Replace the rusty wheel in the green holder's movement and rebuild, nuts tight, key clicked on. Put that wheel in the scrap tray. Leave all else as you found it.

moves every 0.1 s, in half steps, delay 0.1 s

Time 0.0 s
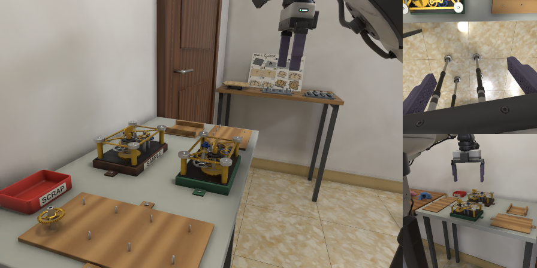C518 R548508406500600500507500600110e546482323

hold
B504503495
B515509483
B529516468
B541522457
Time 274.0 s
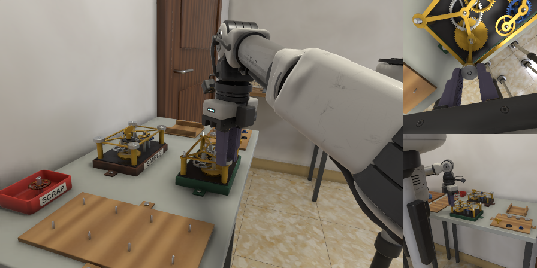C518 R513554371500600500572500570023e537515286

hold
hold
R502500499500492500500
R502500499500450500500
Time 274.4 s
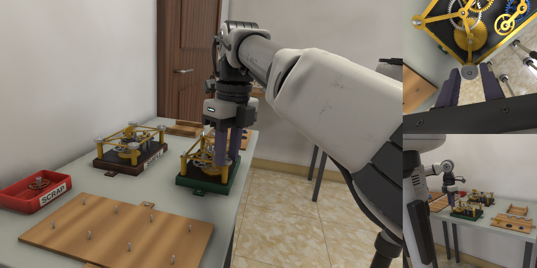C518 R513554371500600500572500569030e536515286

R500500500500406500500
R500500500500384500500
R500500500500380500500e522444500
R500500500500380500500
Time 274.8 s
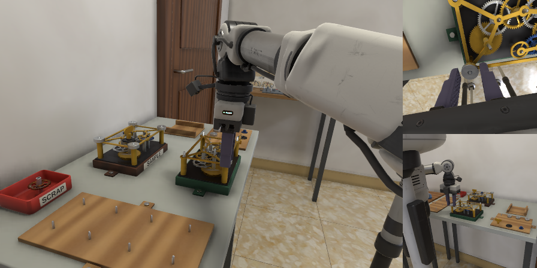C518 R513554371500600499512501599030e539508286

R500500500501378502500
R499500498501378502500
R500500500500380500500e511474502
R498498501500380500500e503492501
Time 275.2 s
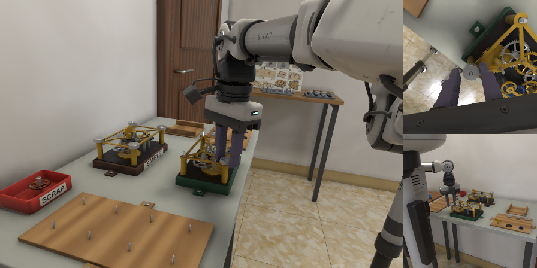C518 R513554371500600499430501571030e544496287

R500500500501380502500e503498501
R500500500501380502500e501504497
R500500500500380500500e502496499
R500500500500380500500e500500500
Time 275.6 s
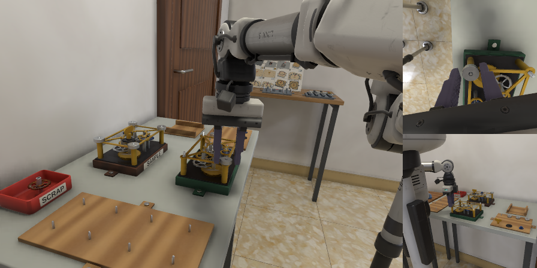C518 R513554371500600500400500490030e544495287

R500500500500378500500e499508498
R500500500500378500500e500500500
R500500500500380500500e499502498
R500500500498380501500e502496499
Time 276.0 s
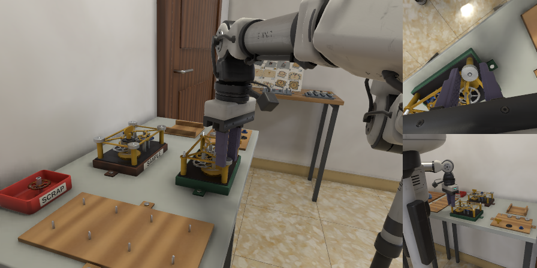C518 R513554371501600500446500416030e544495287

R500500500498380501500e500500500
R500500500500380500500e502500499
R500500500501380502500e502500499
R500500500498378501500e496506498
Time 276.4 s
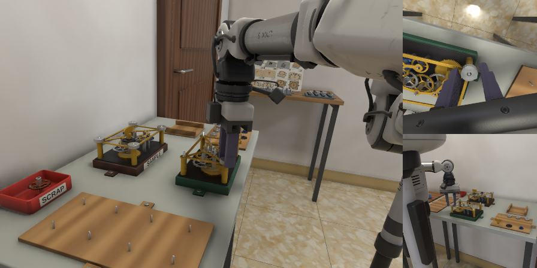C518 R513554371501600500531500405030e544495287

R500500500500378500500e498502501
R500500500500380500500e501498502
R500500500500388500489
R500500500500430500500e508480504
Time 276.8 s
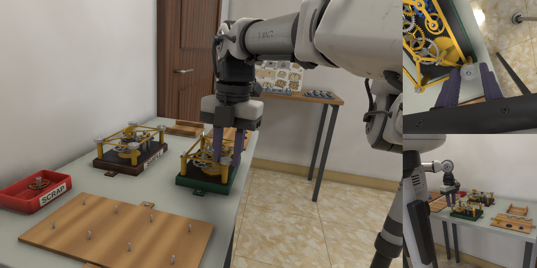C518 R513554371501600500594499465030e544495287

R500500500500474500500
R500500500
hold
hold
R503500501500500500495
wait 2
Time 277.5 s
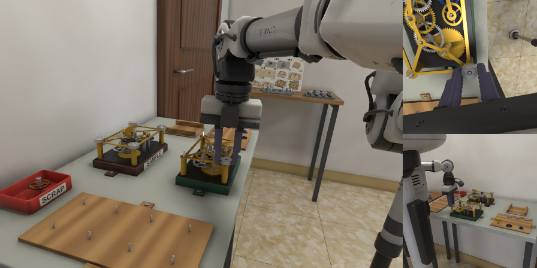C518 R513554371500600500599500486024e546492287

R503500501500552500500
R503500501499602498500
R503500501499620498500e472560495
R503500501500622500500
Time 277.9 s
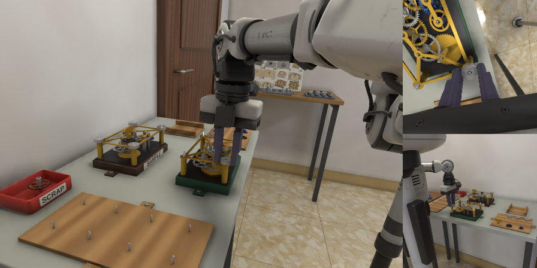C518 R513554371500600500588500452024e543497287

R503500501502624499500
R504500499501624497500
R504500499499622498500e489522502
R503500498499622498500e497506499
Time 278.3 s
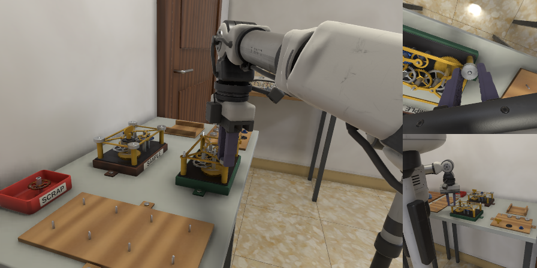C518 R513554371500600500518500402024e539509286

R503500498499624498500e502498499
R503500498499624498500e498504501
R502500499499622498500e498500501
R502500499499622498500e497504499
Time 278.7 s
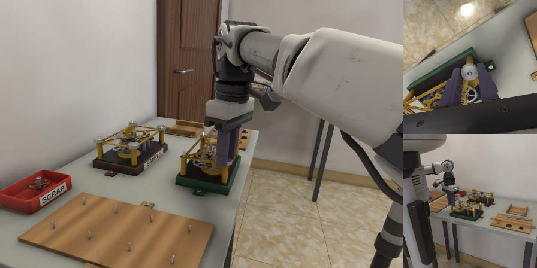C518 R513554371500600500434500424024e538510286

R502500499500624500500e502500499
R502500499500624500500e504494499
R502500499499622498500e500498500
R502500499499622498500e498500501
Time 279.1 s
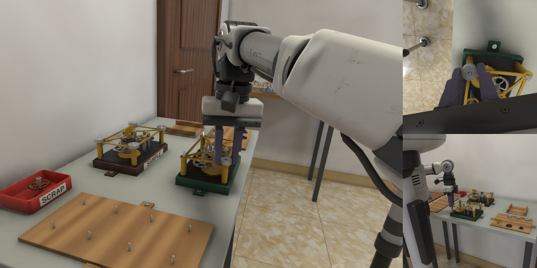C518 R513554371500600500400500504024e538509286

R502500499499624498500e497502502
R502500499499622498500e498500501
R502500499499622498500e499504498
R502500499499622498500e503492498
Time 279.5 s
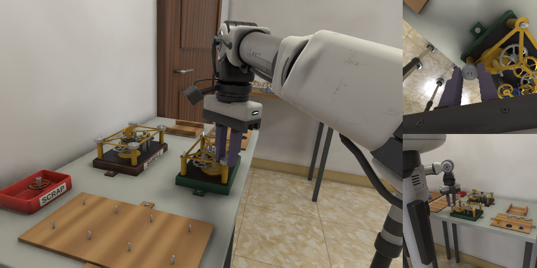C518 R513554371500600500441500581024e538510286

R502500499499620498500e499502498
R502500499499620498500e501500497
R502500499499622498500e496508501
R502500499500614500510
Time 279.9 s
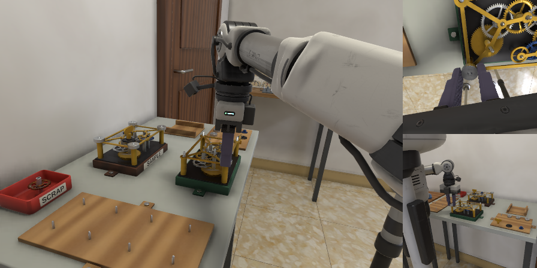C518 R513554371500600500526500596024e538510286

R502500499500572500507
hold
hold
hold
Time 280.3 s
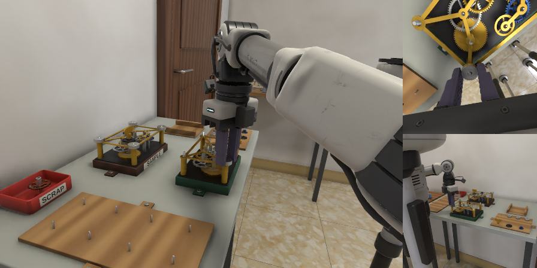C518 R513554371500600500573500569024e537514286

hold
R500500500500492500500
R500500500500450500500
R500500500500406500500e516454499
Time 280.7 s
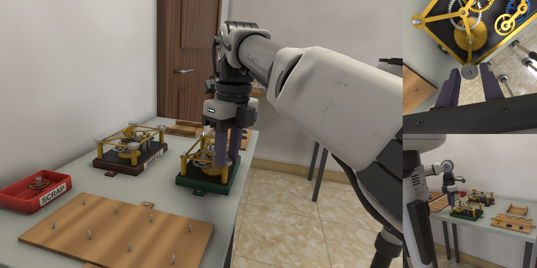C518 R513554371500600500571500570031e537514286

R500500500500384500500
R500500500500380500500
R500500500500380500500
R499500498500380500500e526440506
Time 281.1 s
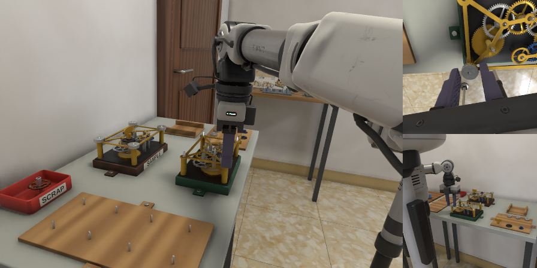C518 R513555371500600500501500600031e541504286

R499500498500378500500e521454505
R500498500500378500500e509478503
R500500500500380500500e498506497
R500500500500380500500e499506498
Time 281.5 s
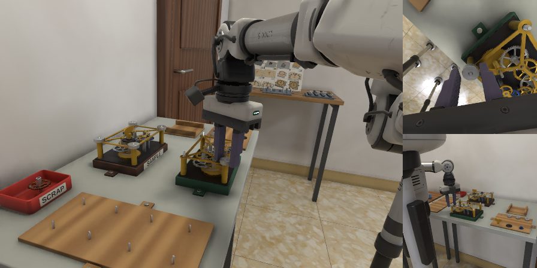C518 R513554371501600499422501563031e544495287

R500500500501380502500e502502499
R500500500498380501500e499502498
R500500500500380500500e501494502
R500500500500380500500e500500500
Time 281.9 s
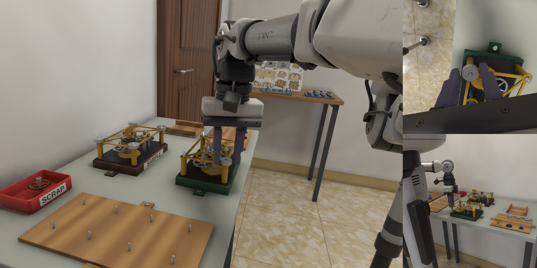C518 R513554371500600499402500479031e544496287

R502500499500378500500e503496501
R500500500500378500500e500500500
R500500500498380501500e496510498
R500500500499380503500e500502500
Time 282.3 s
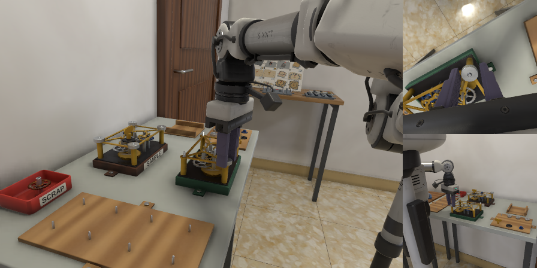C518 R513554371501600500456500410031e544495287

R500500500501380502500e501502502
R500500500500380500500e501496502
R500500500500380500500e498500501
R500500500500380500500e498500501
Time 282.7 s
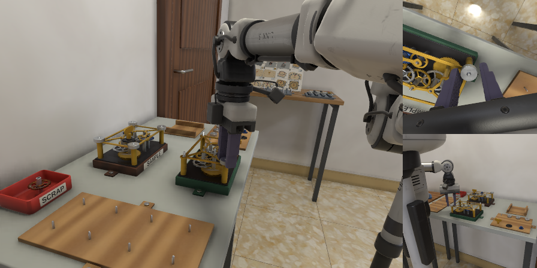C518 R513555371500600500542500409031e544495287

R500500500500380500500e503492501
R500500500500386500482
R500500500500428500500
R500500500500474500500
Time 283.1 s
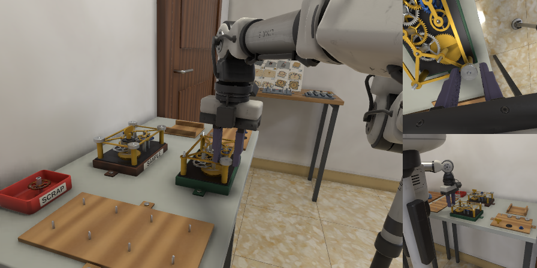C518 R513554371500600500597500474031e545492287

hold
hold
hold
R502500499500546500500e488530496
R503500501499592498500
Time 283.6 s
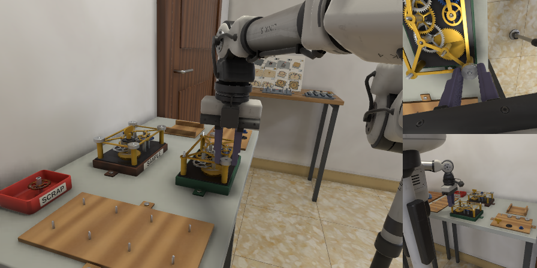C518 R513554371500600500599500486023e546490288

R503500501499612498500
R503500501500614500500
R503500501499614498500e477556494
R504500499499614498500
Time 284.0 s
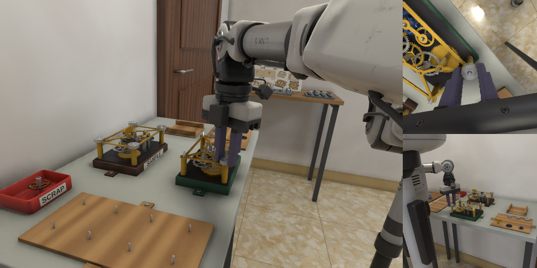C518 R513554371500600500563500423023e542501286

R504500499501612497500
R504500499499612498500e494518499
R504500499499614498500
R503500498499614498500e500500500
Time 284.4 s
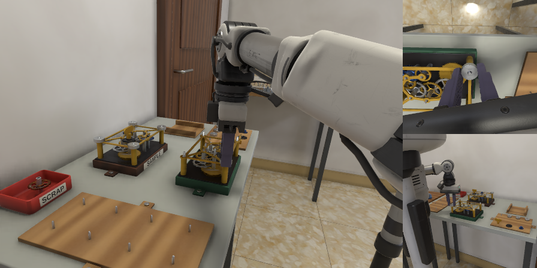C518 R513554371500600500486500401023e538509286

R503500498499614498500e500500500
R503500498499614498500e503490501
R503500498499614498500e498502501
R503500498497614499500e501490502
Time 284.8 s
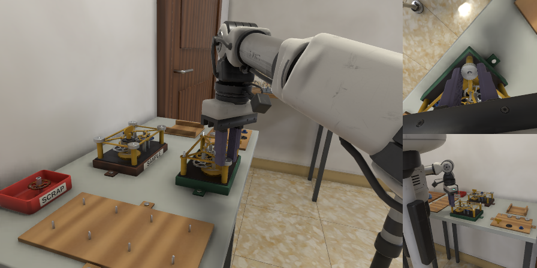C518 R513555371500600501417500444023e538510286

R502500496497614499500e498502501
R502500496497612499500e501492502
R502500496499612498500e500500500
R502500496499614498500e503494498
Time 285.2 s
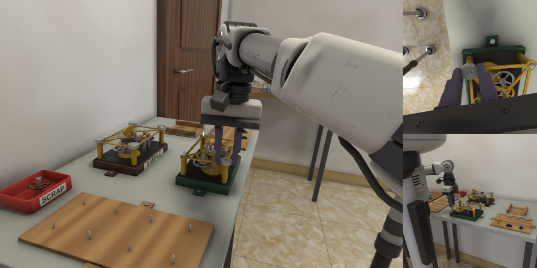C518 R513555372500600500403500523023e538510286

R502500496499614498500e499506498
R501500497498610501500e503492501
R501500497498600501500e501494502
R501500497499588498500
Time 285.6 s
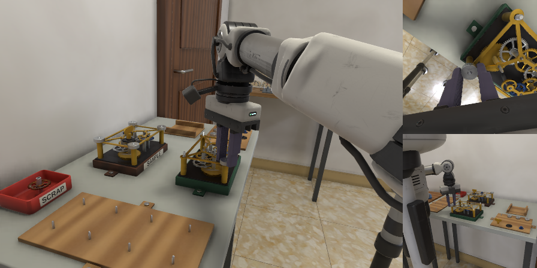C518 R513555371500600500450500587023e538510286

R501500497499576498500e502496499
R501500497500566500500e507484500
R501498497498552501500
R499498498500540500500
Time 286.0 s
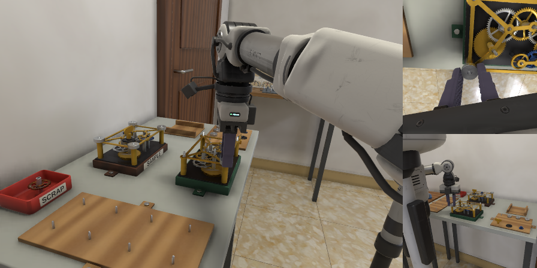C518 R513555371501600500506500600023e539509286

R499498498500522500500
R499498498500508500500
hold
hold
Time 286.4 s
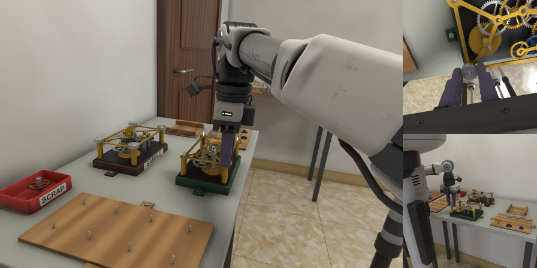C518 R513555371501600500524500597023e538511286

R499498498500520500500e501494502
R499498498500538500500e507480500
R499498498500530500500
hold
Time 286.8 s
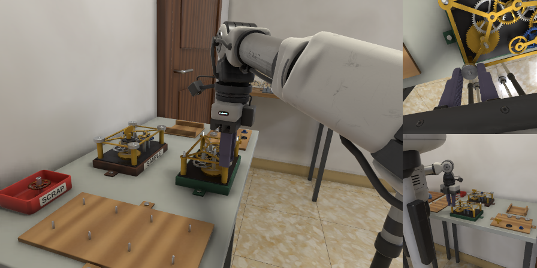C518 R513555371501600500538500593023e539509286

hold
R500498500500530500500
R500498500500560500500e493518500
R500498500500572500500
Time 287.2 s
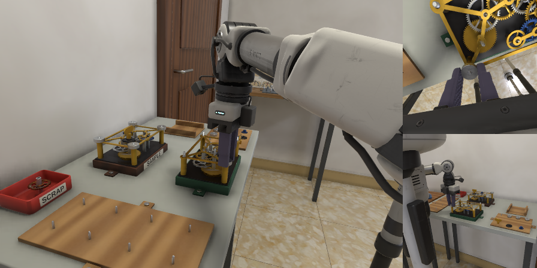C518 R513555371501600500550500587023e538510286

R500498500500568500500
R500498500500544500500
hold
hold
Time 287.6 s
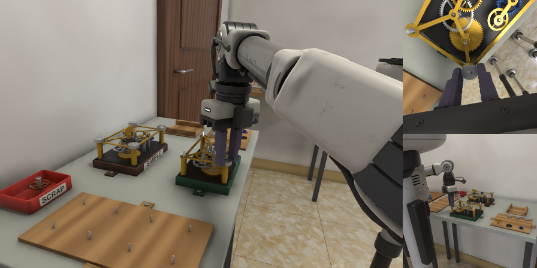C518 R513555371501600500583500556023e536515286

R500498500500500500500
hold
R500498500500500500510
R500500500500500500507
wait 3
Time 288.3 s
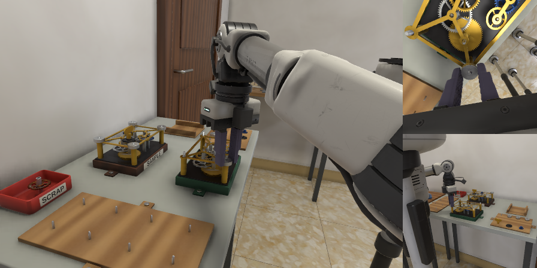C518 R513555371501600500583500555030e536515286

hold
R500500500500492500500
R500500500500452500500
R502500499500410500500
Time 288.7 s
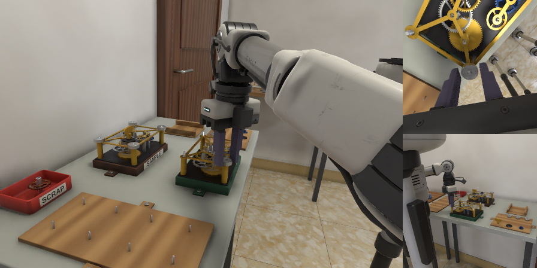C518 R513555371501600500582500557030e536515286

R502500499498390501500e519446499
R500500500498386501500
R500500500501386502500
R500498500501386502500
